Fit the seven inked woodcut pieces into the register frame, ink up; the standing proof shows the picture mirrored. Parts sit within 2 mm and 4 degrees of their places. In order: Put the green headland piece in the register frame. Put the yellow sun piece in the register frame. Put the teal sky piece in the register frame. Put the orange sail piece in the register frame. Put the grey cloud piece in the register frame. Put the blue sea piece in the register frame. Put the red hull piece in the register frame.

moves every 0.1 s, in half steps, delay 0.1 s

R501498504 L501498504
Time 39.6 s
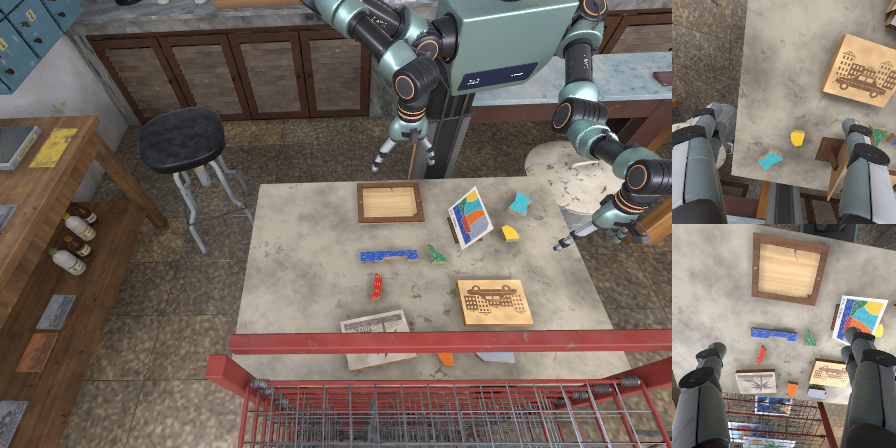C556 R538665407500600500598500519126t500425646i512574647m488574647e491585468 L650691360500600500402500481126t500575645i512426647m488426647e656658435

R501494504 L501494504
R501482504e503482497 L501482504e501480499
R500468503e502466496 L503466503e501464499
R501454504e503452497 L503454503e501452499
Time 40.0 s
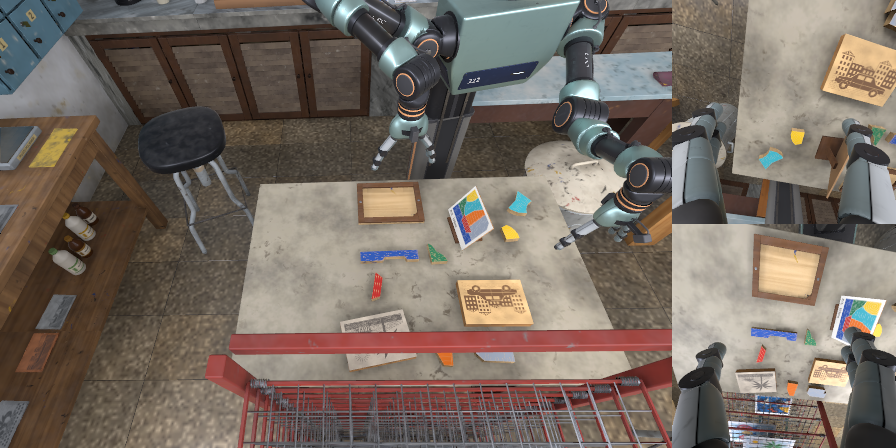C556 R538663407500600500598500519126t500425646i512574647m488574647e491584469 L650689360500600500402500481126t500575645i512426647m488426647e656657435

R501444504e508444500 L501446504e503448497
R501446504e508446500 L501446504e502450496
R503456503e504454499 L503454503e501454499
R501456501e503454497 L503456503e501454499
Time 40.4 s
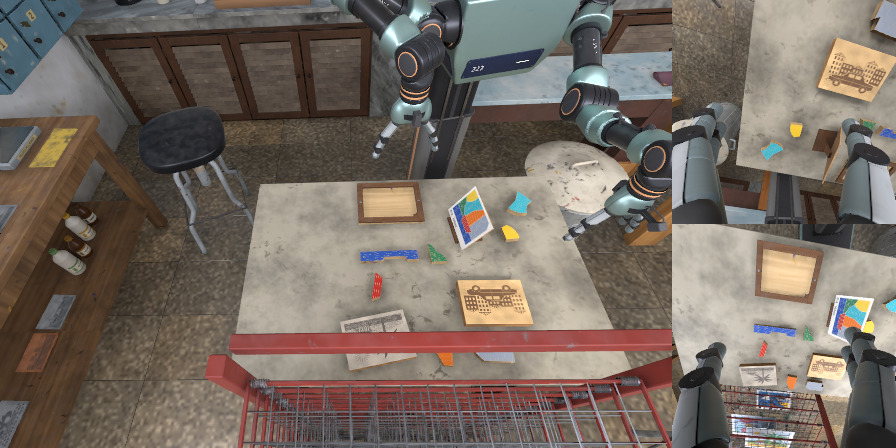C556 R538652407500600500598500519126t500425646i512574647m488574647e492574469 L650678360500600500402500481126t500575645i512426647m488426647e656647435

R500456503e503454497 L503456503e501454499
R501456504e503454497 L501456504e501454499
R501458504e503456497 L501458504e501456499
R501458504e503458497 L501460504e501456499
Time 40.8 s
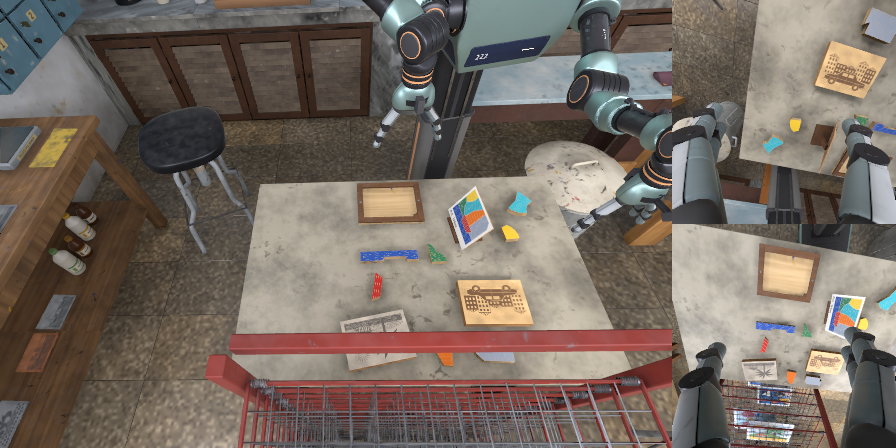C556 R538643407500600500598500519126t500425646i512574647m488574647e492564469 L650669360500600500402500481126t500575645i512426647m488426647e656638434

R501464504e500462494 L501466504e501460499
R501474504e498470491 L501476504e501466501
hold
L503496503
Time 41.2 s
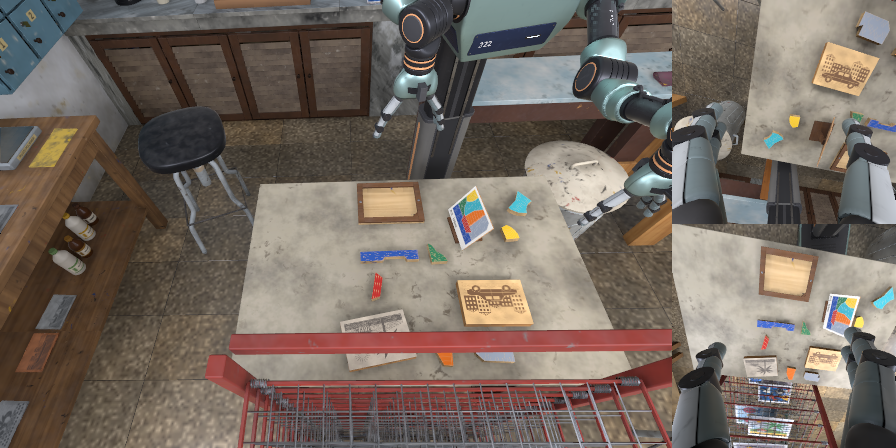C556 R538636407500600500598500519126t500425646i512574647m488574647e491557469 L650663360500600500402500481126t500575645i512426647m488426647e656630435

hold
hold
hold
B500499500
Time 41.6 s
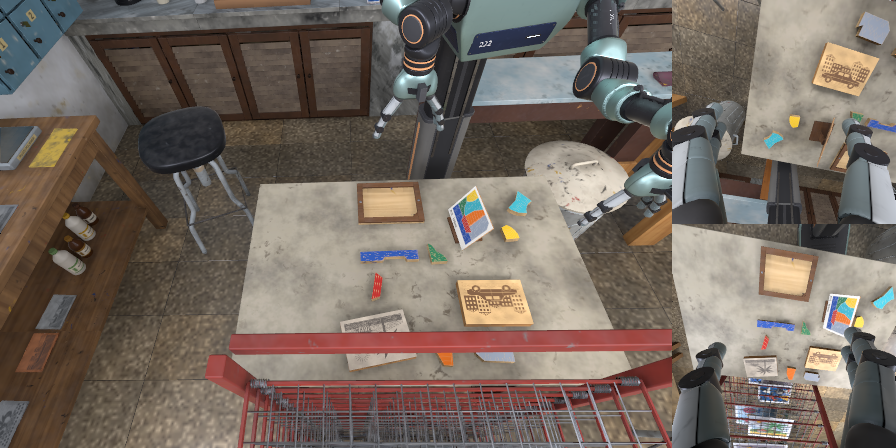C556 R538637407500600500598500519126t500425646i512574647m488574647e491557468 L650663359500600500402500481126t500575645i512426647m488426647e656630435

B500495497
B499488493
B499479489
B498471485
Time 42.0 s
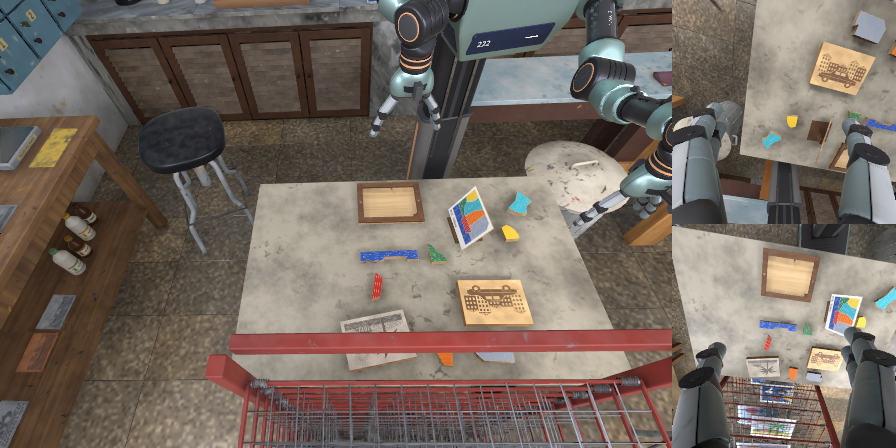C556 R535636408500600500598500518126t500425646i512574647m488574647e488557469 L646663359500600500402500482126t500575645i512426647m488426647e653630434

B498463480
B497456476
B497451473
B496445470
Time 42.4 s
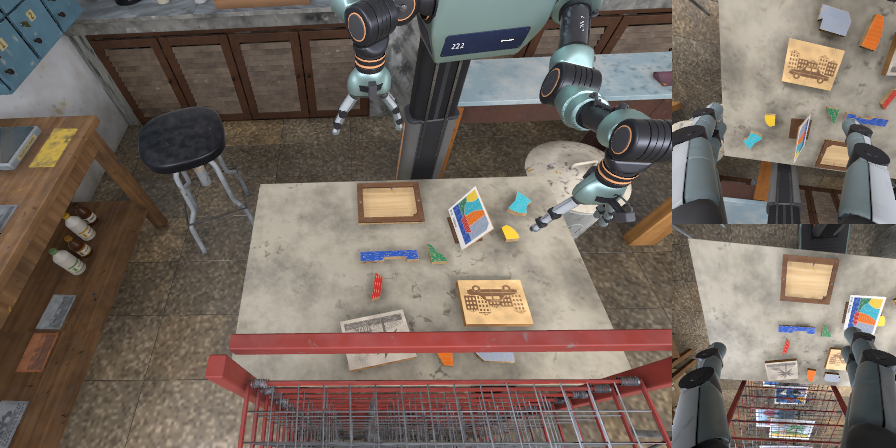C556 R507637411500600500599500510126t500425646i512574647m488574647e465557477 L614663354500600500401500490126t500575645i512426647m488426647e626630429

B495441467
B495438466
B494434464
B494432463
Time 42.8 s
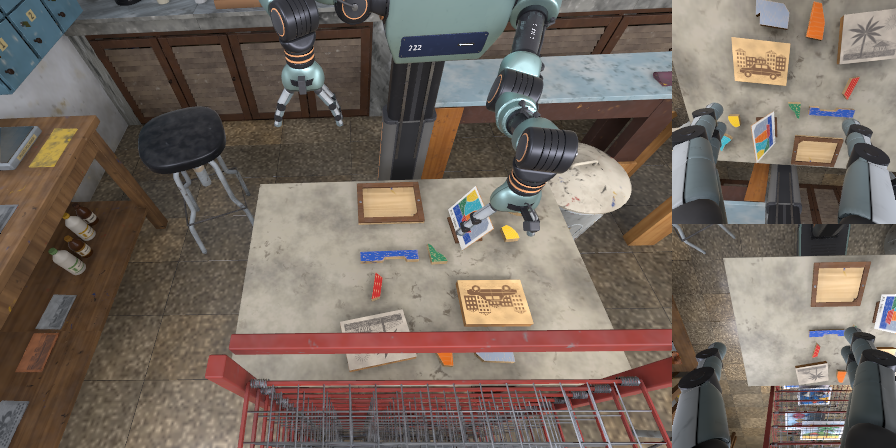C556 R475636419500600500600500501126t500425646i512574647m488574647e442557486 L577663352500600500400500498126t500575645i512426647m488426647e600630426

L501498504 B494430461
B495432462
B495431462
B495433464
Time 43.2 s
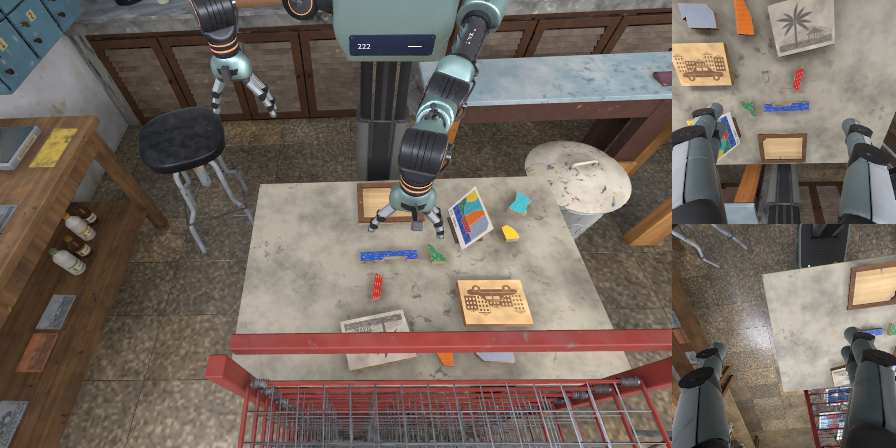C556 R429637434500600500599500489126t500425646i512574647m488574647e403557507 L521663355500600500401500511126t500575645i512426647m488426647e551630425

B495436465
B495440467
B495443469
B496449472
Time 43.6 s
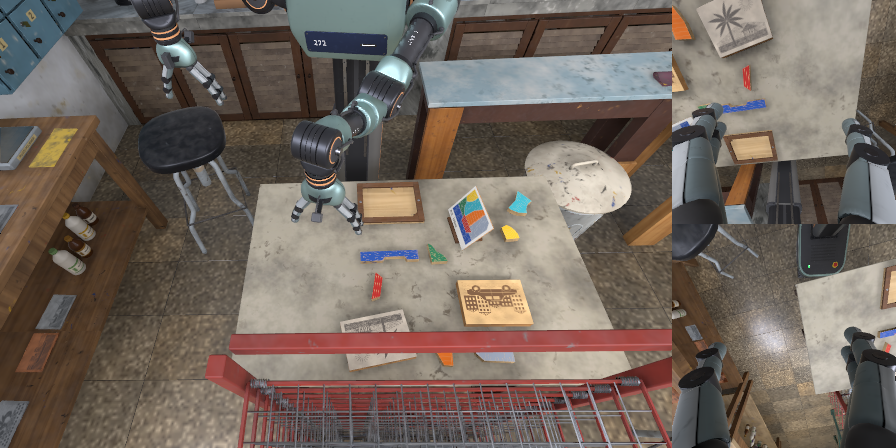C556 R400637448500600500598500480126t500425646i512574647m488574647e383557521 L485663362500600500402500520126t500575645i512426647m488426647e524630428

B497455475
B498461479
B498470483
B498477487
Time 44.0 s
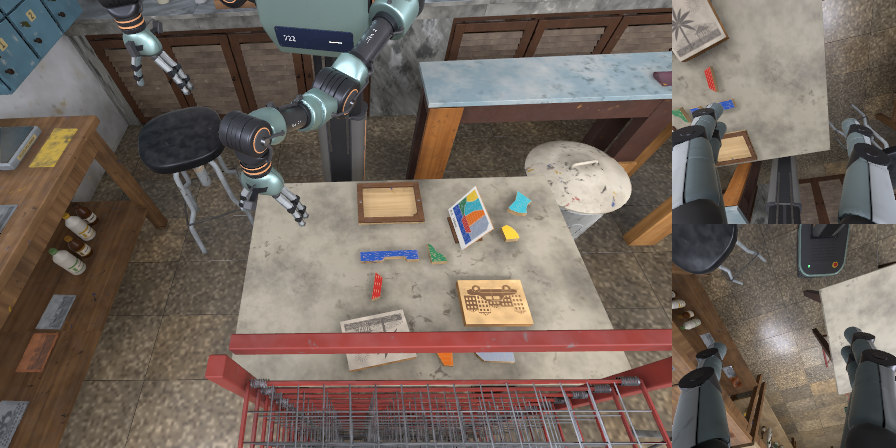C556 R374637463501600500596499472126t500425646i512574647m488574647e362556538 L453663370501600500404501528126t500575645i512426647m488426647e494630434

B499485491
B500493496
hold
hold
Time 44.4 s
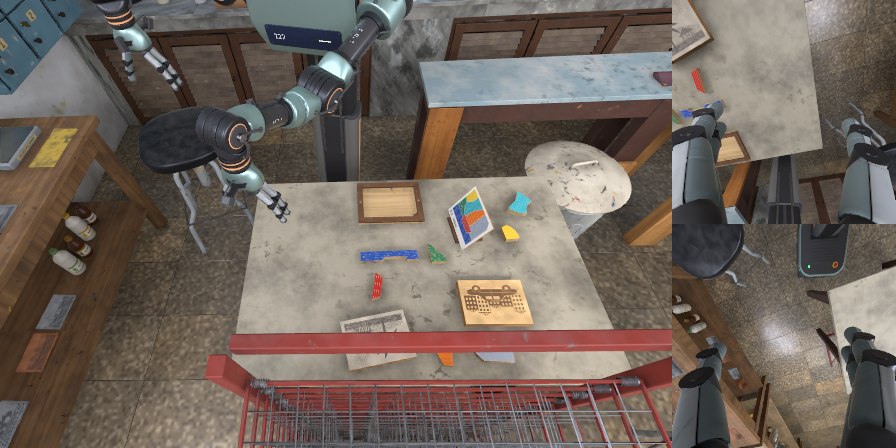C556 R370637466500600500596500471126t500425646i512574647m488574647e358556542 L447663372501600500404501529126t500575645i512426647m488426647e488630435

hold
hold
hold
hold
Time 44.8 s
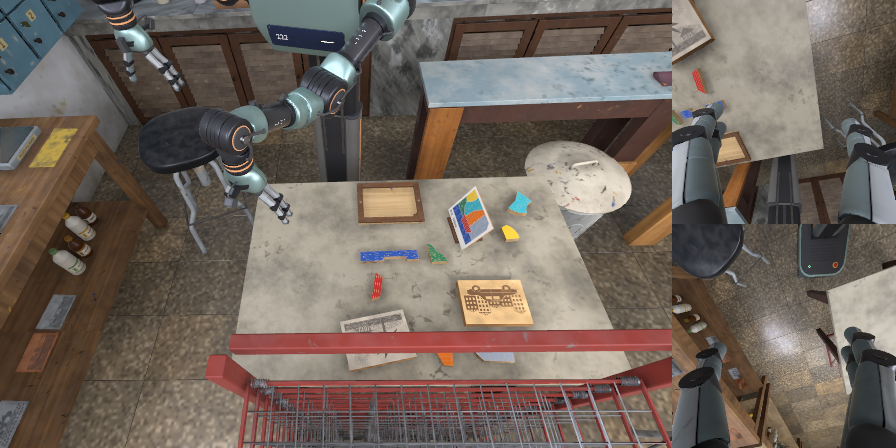C556 R371637466500600500596500471126t500425646i512574647m488574647e358557542 L448663371500600500404500529126t500575645i512426647m488426647e488630435

hold
hold
hold
L516504499500506500500t500494500i500506500m500506500
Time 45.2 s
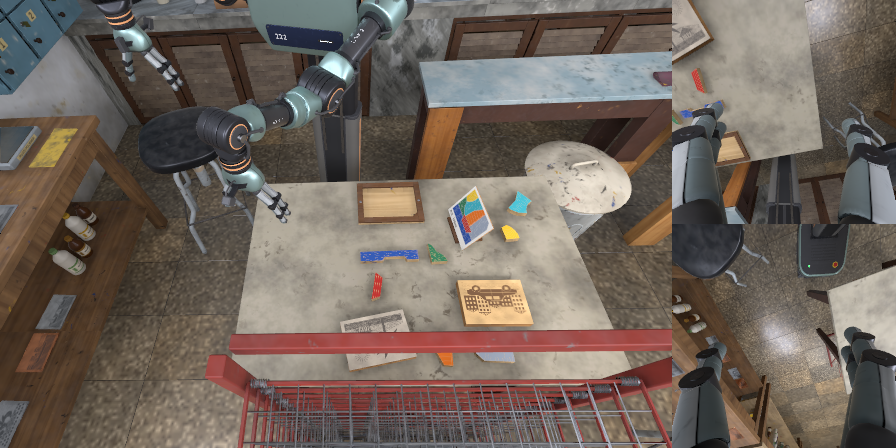C556 R371637466500600500596500471126t500425646i512574647m488574647e358557542 L447663372500600500404500529126t500575645i512426647m488426647e488630435

L526512499500516500500t500488500i500512500m500512500
L547528496500528500500t500489500i500512500m500512500
L567542491499540501500t500491500i500511500m500511500
L560538492499536501500t500493500i500511500m500511500
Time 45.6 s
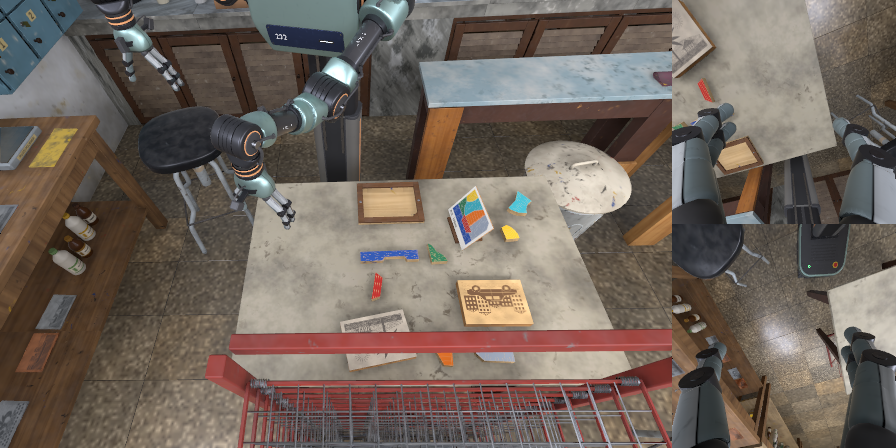C556 R371637466500600500596500471126t500425646i512574647m488574647e358557542 L454667370500600500410500544108t500563646i512439647m488439647e491634435

L531518496t500494500i500511500m500511500
Lt500494500i500511500m500511500
Lt500493500i500511500m500511500
Lt500493500i500511500m500511500
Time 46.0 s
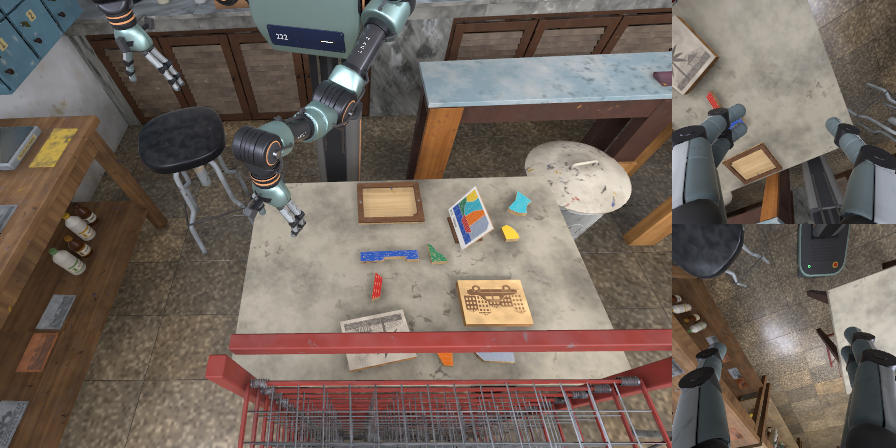C556 R371636466500600500596500471126t500425646i512574647m488574647e358557542 L460671369500600500416500554087t500555646i512452647m488452647e495640436

Lt500492500i500511500m500511500
Lt500491500i500512500m500512500
Lt500491500i500505500m500505500
Lt500491500i500505500m500505500
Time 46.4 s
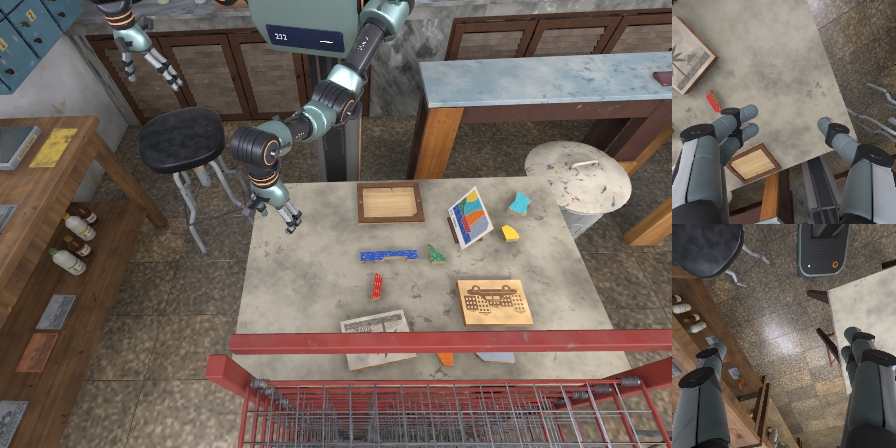C556 R371637466500600500596500471126t500425646i512574647m488574647e358557542 L459671369500600500416500554063t500545646i512465647m488465647e494640436

Lt500490500
Lt500498499i500504499m500504499
Lt500490498i500510498m500510498
L504500502500502500500t500499500i500501500m500501500
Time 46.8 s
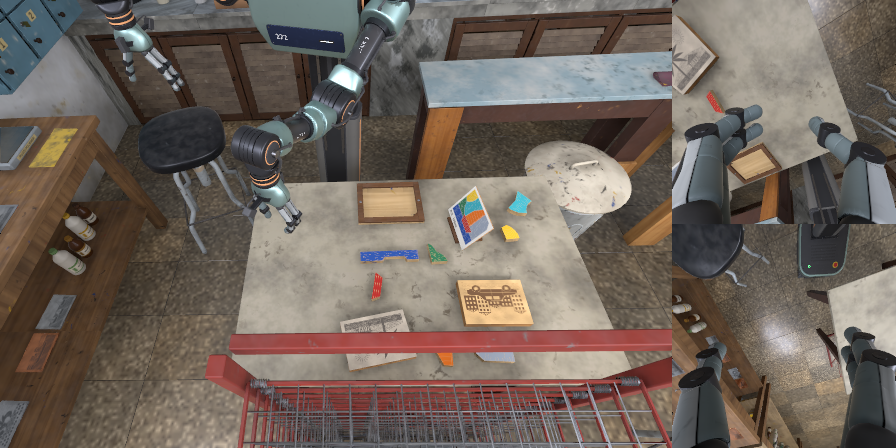C556 R371637466500600500596500471126t500425646i512574647m488574647e358557542 L460671369500600500416500554051t500537646i512469646m488469646e495640436

L512506495500508500500t500497500i500497500m500497500
L526516487499518501500
L547530477499532501500
L567546475497544500500
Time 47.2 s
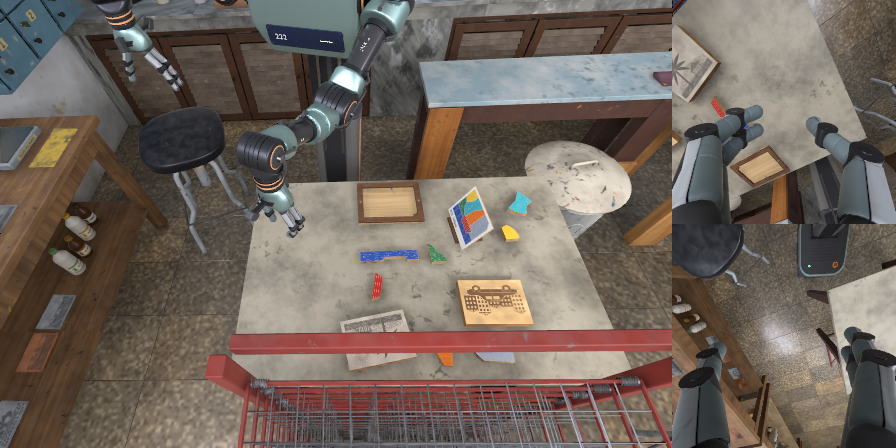C556 R371637466500600500596500471126t500425646i512574647m488574647e358557542 L463674367500600499422500562047t500533645i512469646m488469646e496641435

L585556481496552501500
L598558493496556501500
L603556504496556498500
L604554514497552497500
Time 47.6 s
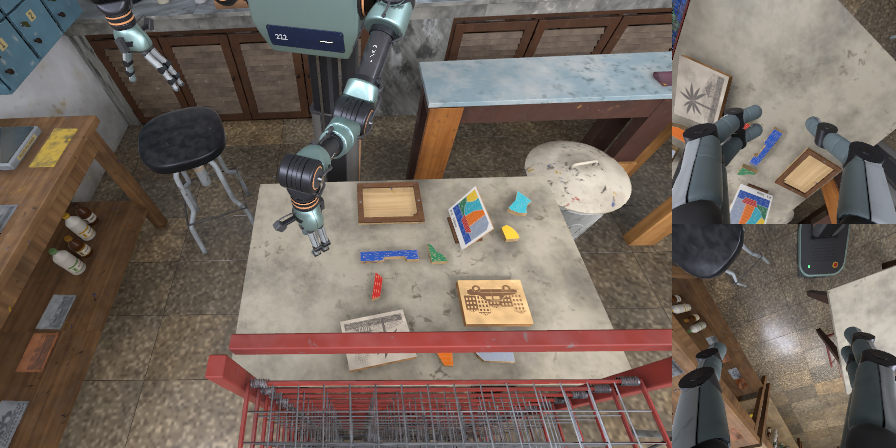C556 R371637466500600500596500471126t500425646i512574647m488574647e358557542 L481686362499600497451502587048t500533645i512468646m488468646e507650435

L605552521499550499500
L605548524499546499500
L605548527500544497500
L606548529500542497500
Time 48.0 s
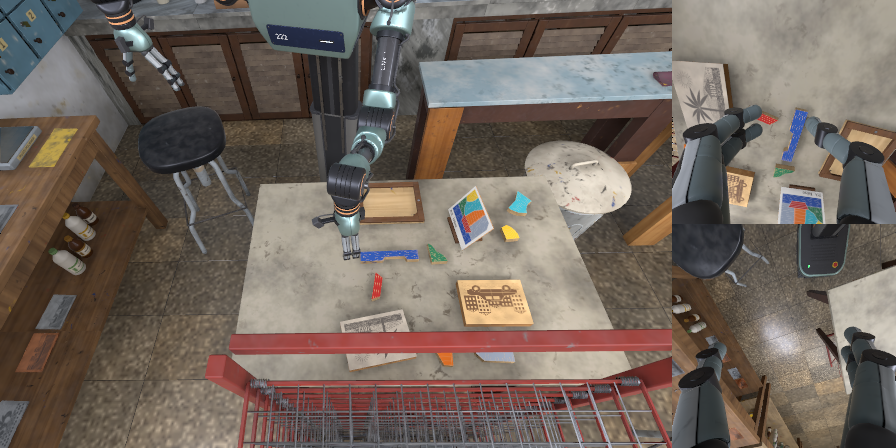C556 R371637466500600500596500471126t500425646i512574647m488574647e358557542 L503698366499600496486504599048t500533645i512468646m488468646e523662441

L606548529500542497500
L609546529500540497500
L605546527500538497500
L606546526501538499500
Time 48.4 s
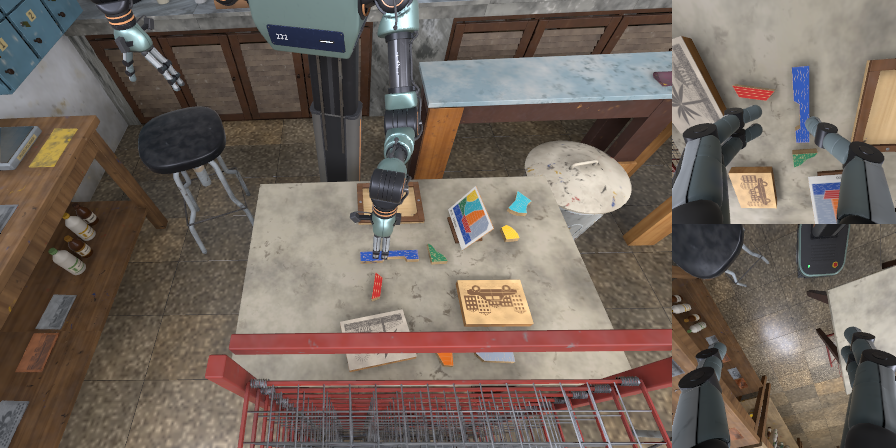C556 R371636466500600500596500471126t500425646i512574647m488574647e358557542 L526708371500600496516504599048t500533645i512468646m488468646e543669448

L608548524503538497500
L605546521503538497500
L605548519503538500500
L604546514503536500500
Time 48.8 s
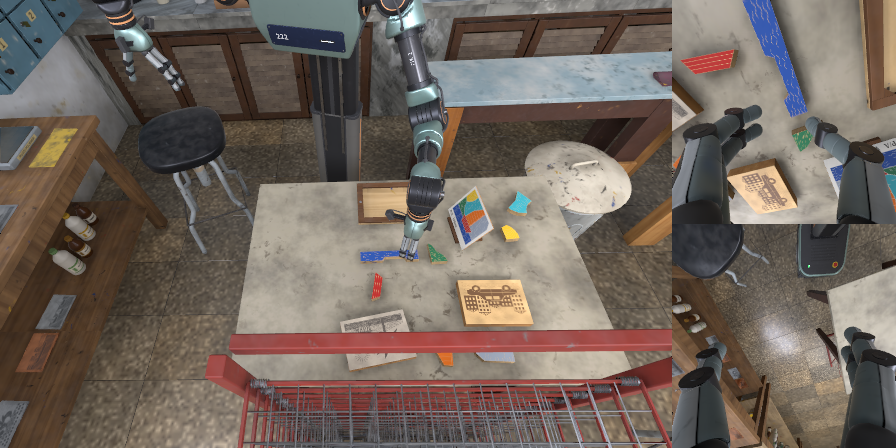C556 R371636466500600500596500471126t500425646i512574647m488574647e358557542 L549719376500600498544502590048t500533645i512468646m488468646e562668454

L589540509501530499500
L573532507501524499500
L547522504500516500500
L527512503500510500500
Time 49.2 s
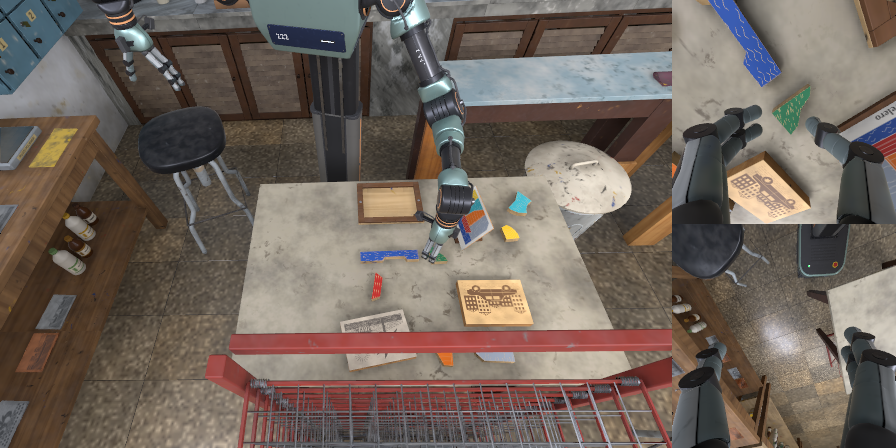C556 R371636466500600500596500471126t500425646i512574647m488574647e358557542 L567727377500600500562500579048t500533645i512468646m488468646e573664456

L511504503
L504498502
hold
hold
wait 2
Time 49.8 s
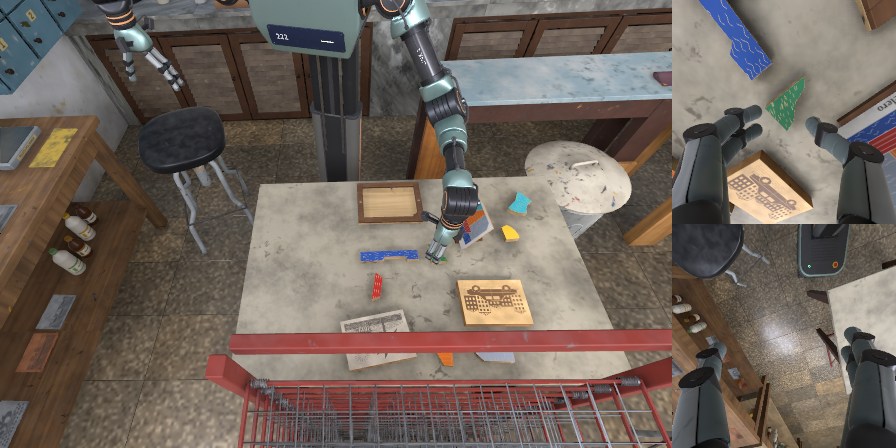C556 R371636466500600500596500471126t500425646i512574647m488574647e358557542 L569728377500600500564500577048t500533645i512468646m488468646e574663456

L500498503
L498496504
hold
hold
L501508501
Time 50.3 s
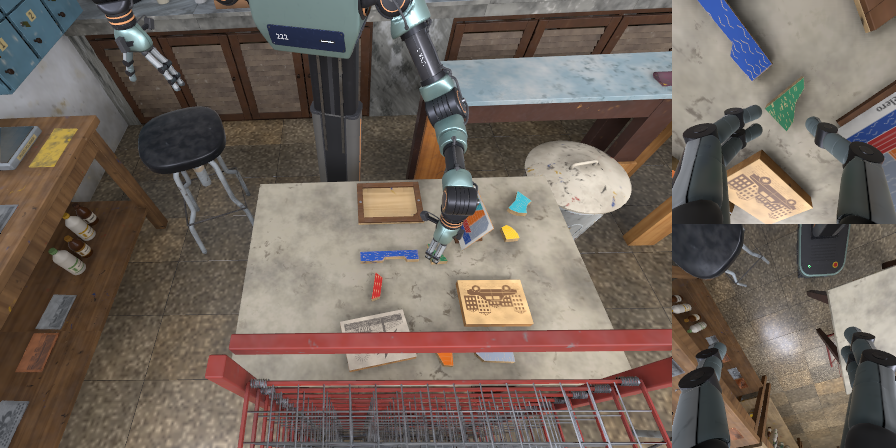C556 R371636466500600500596500471126t500425646i512574647m488574647e358557542 L569728377500600500564500577048t500533645i512468646m488468646e574663457

L500516500500498500500t500497500i500503500m500503500
L500524500i500502500m500502500
L500526500i500502500m500502500
L499526501t500498500
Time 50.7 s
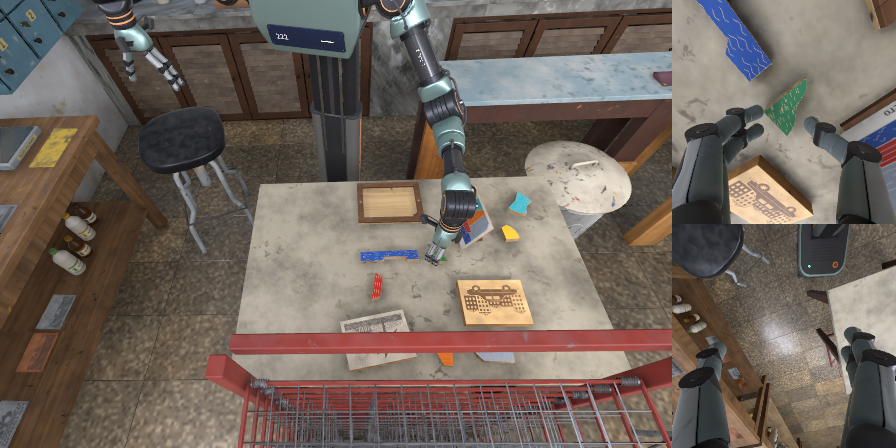C556 R371636466500600500596500471126t500425646i512574647m488574647e358557542 L569732377500600500563500577044t500531645i512470646m488470646e573664456

L499520501t500494499i500504500m500504500
L501514501t500499500i500501500m500501500
L501508501t500501500
L500504503
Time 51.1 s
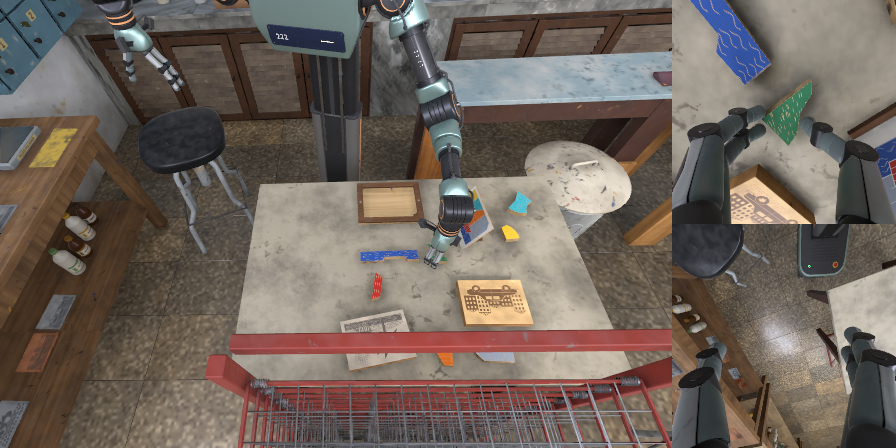C556 R371636466500600500596500471126t500425646i512574647m488574647e358557542 L569737377500600500563500577039t500527645i512472646m488472646e570665455

L500500503
hold
Lt500497500i500503500m500503500
Lt500496500i500504500m500504500
Lt500496500
Lt500496500i500504500m500504500
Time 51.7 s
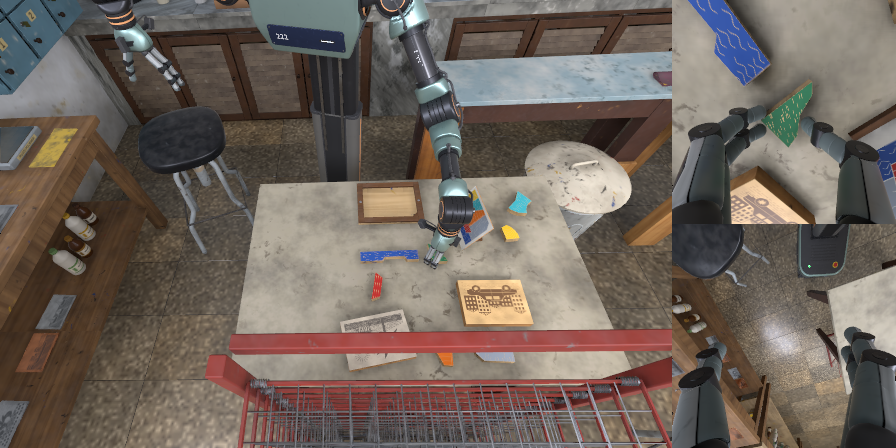C556 R371636466500600500596500471126t500425646i512574647m488574647e358557542 L569737377500600500563500577036t500527645i512473646m488473646e570665455

Lt500496500i500504500m500504500
Lt500499500i500504500m500504500
Lt500499500i500501500m500500501
Lt500496498i500502499m500502499
Lt500492498i500504499m500504499
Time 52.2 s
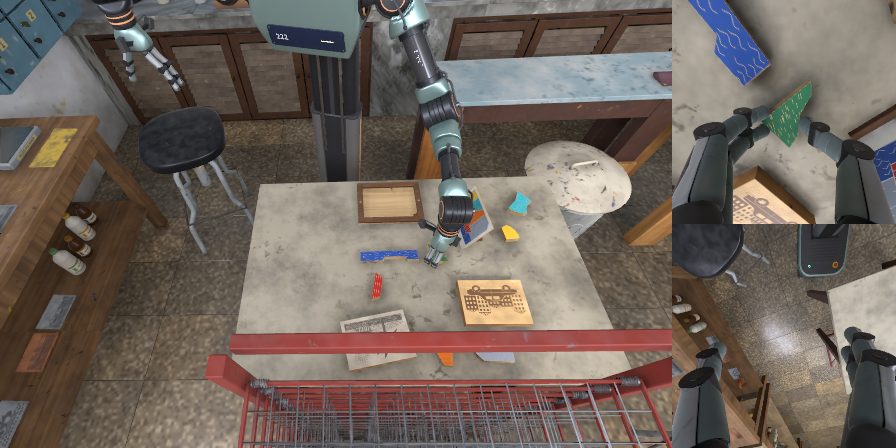C556 R371636466500600500596500471126t500425646i512574647m488574647e358557542 L569737377500600500563500577031t500525645i512476647m488477647e570665455

hold
Li500505499m500505499
Li500506498m500506498
hold
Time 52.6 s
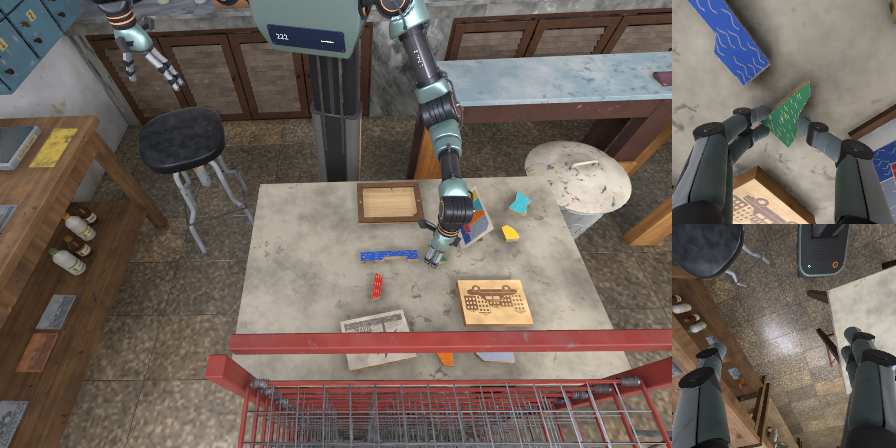C556 R371636466500600500596500471126t500425646i512574647m488574647e358557542 L569737377500600500563500577029t500523645i512476646m488477646e570665455

Lt500493498
hold
L500496503
L500486503
L500474503
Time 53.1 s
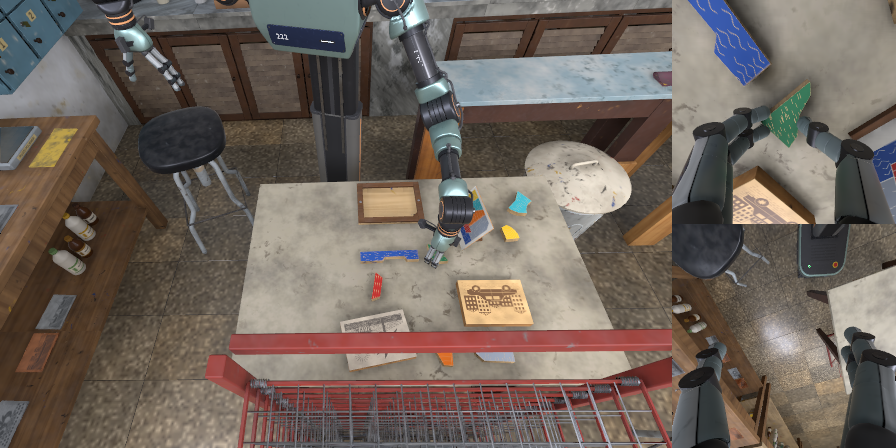C556 R371636466500600500596500471126t500425646i512574647m488574647e358557542 L569737377500600500563500577029t500523645i512477646m488477646e570665455

L494466511501508501500
L483462523501518501500
L465466545500534500500
L448474565500550500500
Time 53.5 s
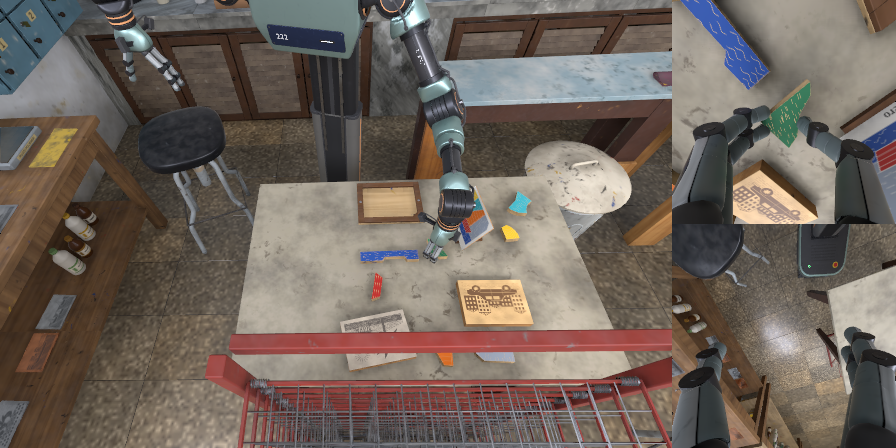C556 R371636466500600500596500471126t500425646i512574647m488574647e358557542 L567731379500600500568500573029t500523645i512477646m488477646e573665458

L435484583500564500500
L426490591500572500500
L423494593501574501500
L421496595501576501500
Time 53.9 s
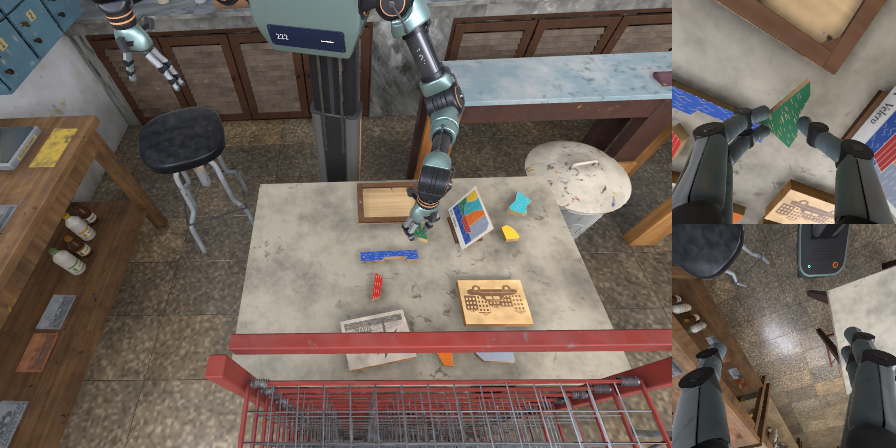C556 R371636466500600500596500471126t500425646i512574647m488574647e358557542 L554727395501600499593500536029t500523645i512477646m488477646e577669472

L423500593501576501500
L424502592501576501500
L422504596500578500500
L426504591500572500500
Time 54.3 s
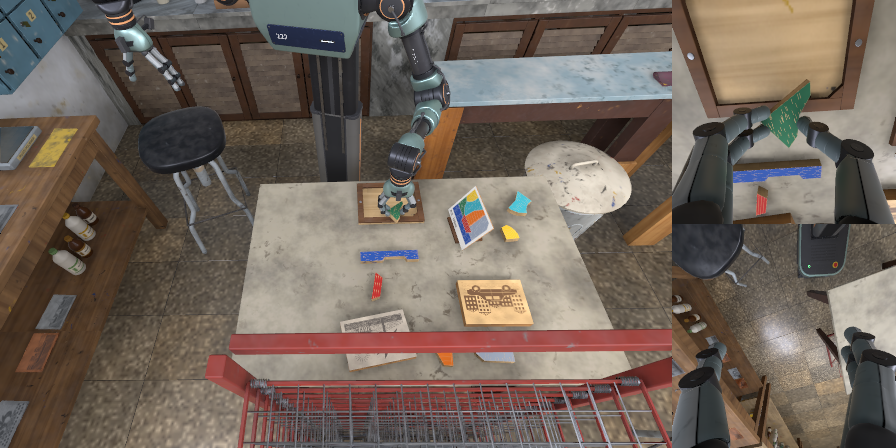C556 R371636466500600500596500471126t500425646i512574647m488574647e358557542 L537727416500600500598500480029t500523645i512477646m488477646e570676488

L436502579500562500500
L448502565500552500500
L466502543501536499500
L482502524503520500500
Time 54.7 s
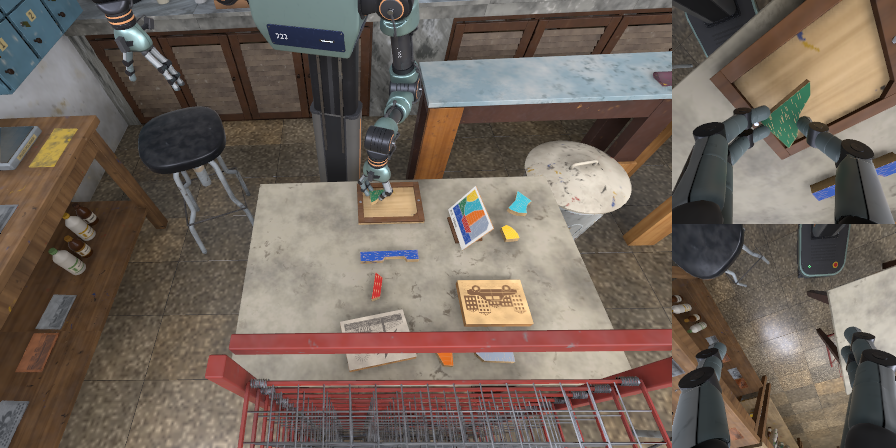C556 R371637466500600500596500471126t500425646i512574647m488574647e358556541 L523728434500600499576500435029t500523645i512477646m488477646e548680510

L494502511501510501500
hold
L504498502500500500500
hold
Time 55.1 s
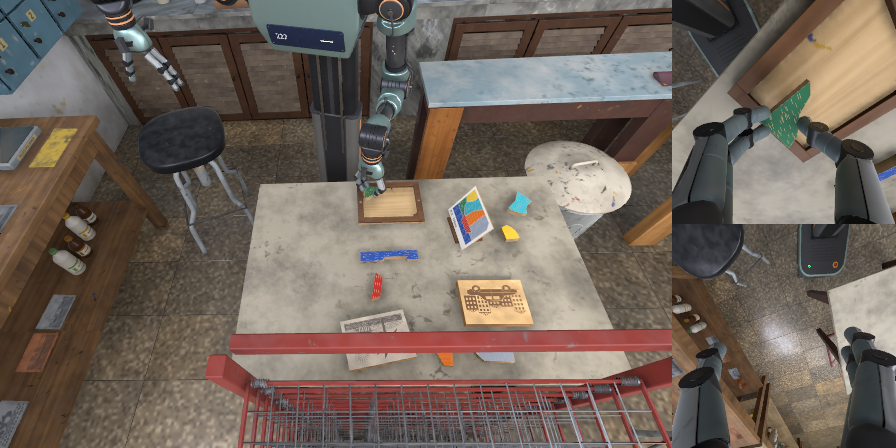C556 R371637466500600500596500471126t500425646i512574647m488574647e358556541 L521728436500600500571500430029t500523645i512477646m488477646e546680511

L501500501
L500508500499500499500
L501514499500498497500
L501512499
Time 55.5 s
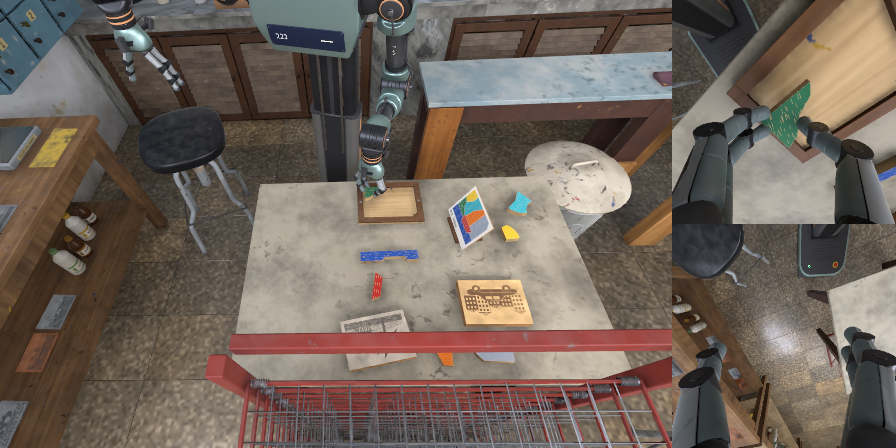C556 R371637466500600500596500471126t500425646i512574647m488574647e358557541 L521729436500600500571500430029t500523645i512477646m488477646e545680511

L501508499
L501510501
L501516501
L500516503
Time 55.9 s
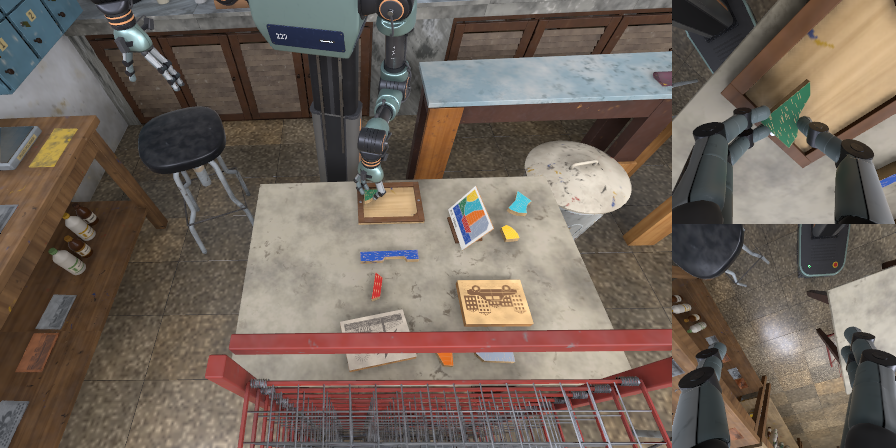C556 R371637466500600500596500471126t500425646i512574647m488574647e358557541 L521731436501600500572499431029t500523645i512477646m488477646e544680511

L499512501
L499508501
L497504500
hold
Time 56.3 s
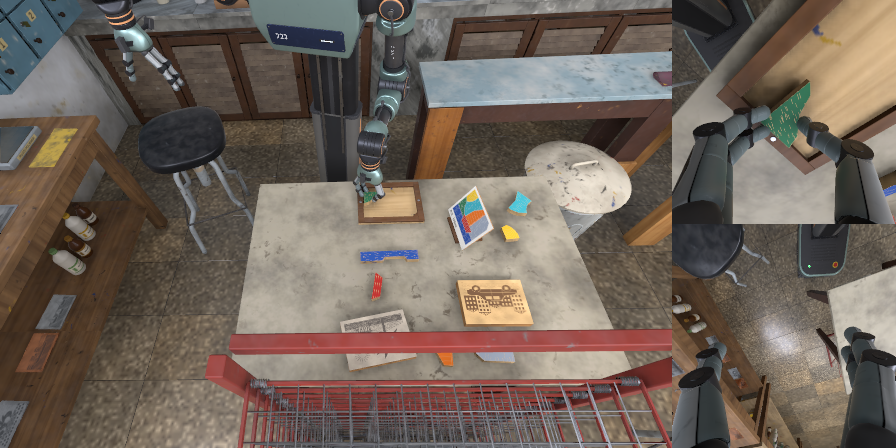C556 R371637466500600500596500471126t500425646i512574647m488574647e358556541 L520734436501600500572499430029t500523645i512477646m488477646e543680511

L501500501i500504500
L501500501
hold
Lt500494498m500504499
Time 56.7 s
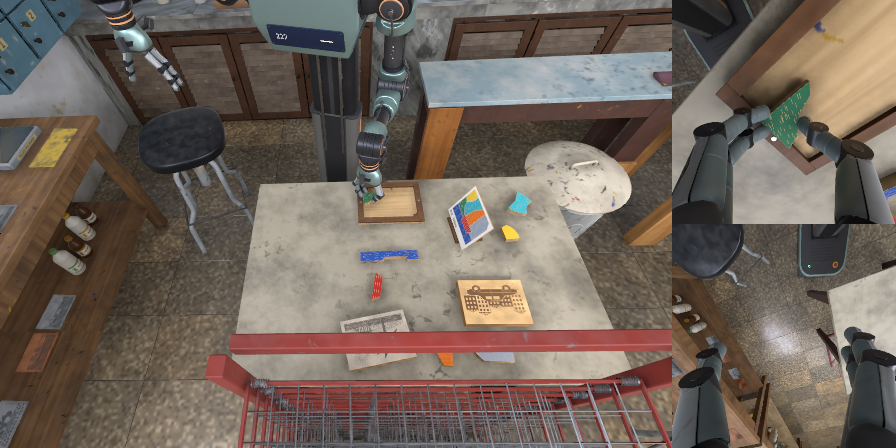C556 R371637466500600500596500471126t500425646i512574647m488574647e358557541 L520735436501600500572499430029t500523645i512477647m488477646e543680511

Lt500495498i500503499
Lt500495499
hold
hold
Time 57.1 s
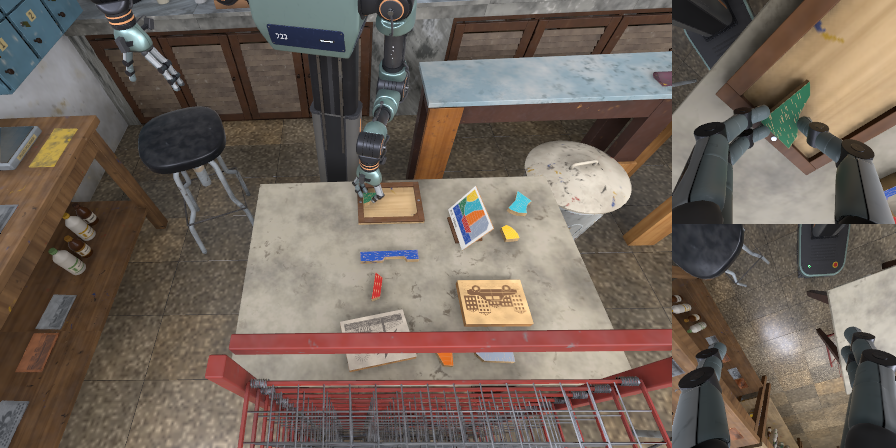C556 R371637466500600500596500471126t500425646i512574647m488574647e358556541 L520735436501600500572499430029t500523645i512476647m488477646e543680511

L504498502
hold
hold
hold
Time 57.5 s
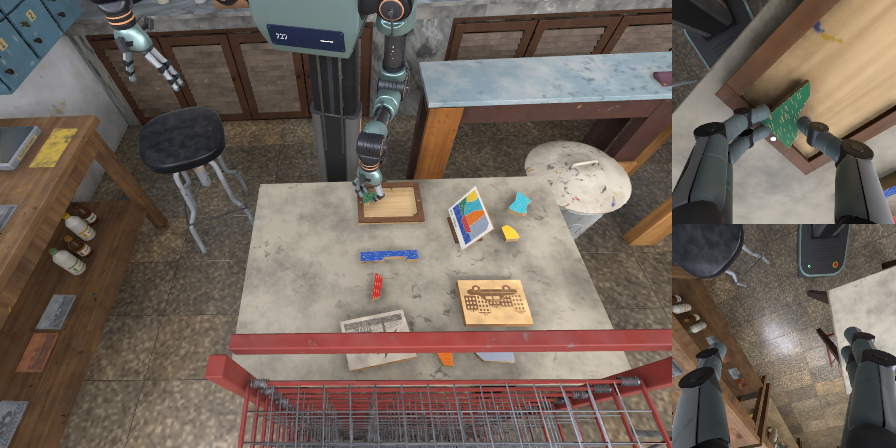C556 R371637466500600500596500471126t500425646i512574647m488574647e358557541 L520735436501600500572499431029t500523645i512477646m488477646e543680511

L501500501t500497500i500502500m500502500
Lt500501500i500501500m500501500
Lt500501500i500498500m500499500
Lt500503500i500497500m500497500
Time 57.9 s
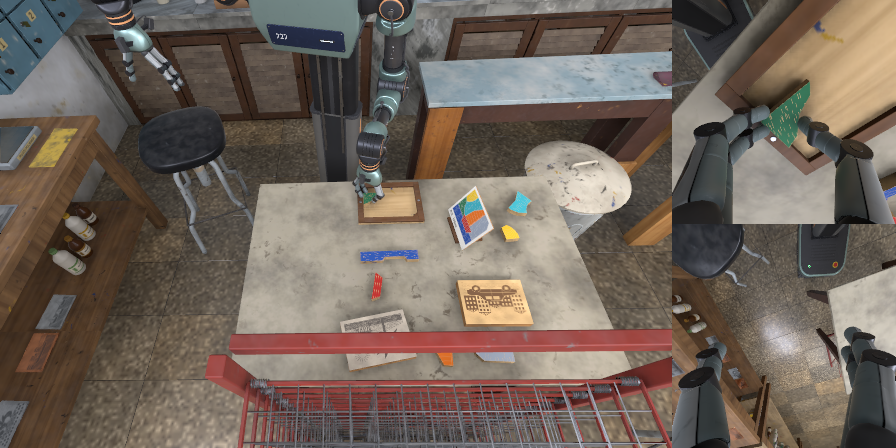C556 R371637466500600500596500471126t500425646i512574647m488574647e358556541 L520735436501600500572499430031t500524646i512476647m488476646e543680511

Li500497500
Li500498500
Lt500502500
hold
L503492503
L503482503
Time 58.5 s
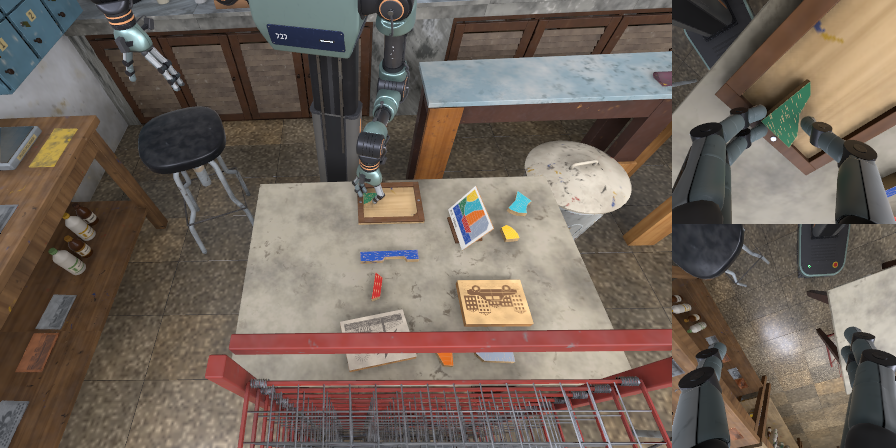C556 R371637466500600500596500471126t500425646i512574647m488574647e358556541 L520735436501600500572499430037t500528646i512473647m488474646e543680511

L506472497
L515468489497498500500
L530466473497494500500t500508500i500492500m500492500
L548464457499490501500t500509500i500491500m500490500
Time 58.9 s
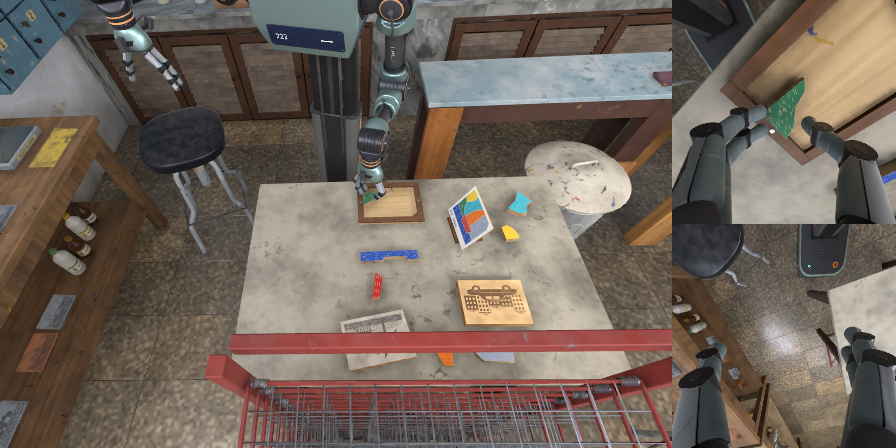C556 R371637466500600500596500471126t500425646i512574647m488574647e358557541 L521730435501600499572499431038t500528646i512473647m488474646e545681510

L568462444499488501500m500492500
L583462439499486501500
L591462440500486500500
L594462446500486500500
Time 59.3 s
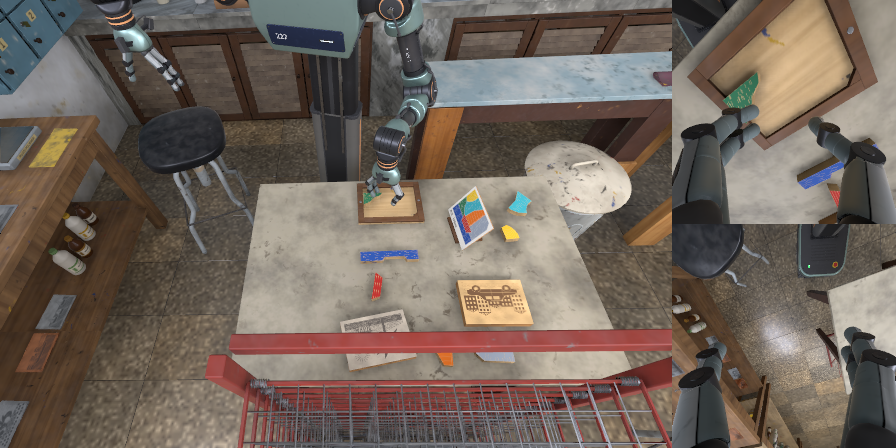C556 R371637466500600500596500471126t500425646i512574647m488574647e358557541 L534722423501600498578498438055t500537646i512465647m488465646e568676494

L598458447501484501500
L597460453501484501500
L600460456503484500500
L601462460504486502500
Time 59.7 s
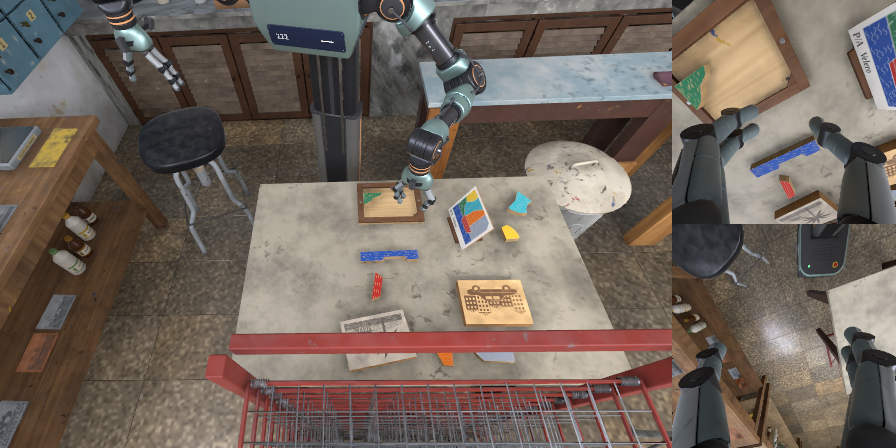C556 R371636466500600500596500471126t500425646i512574647m488574647e358557542 L557713409501600500585499448056t500537646i512464647m488464646e599650477

L604464463503486503500
L608464465503484503500
L609466469504484502500
L609468472504484502500
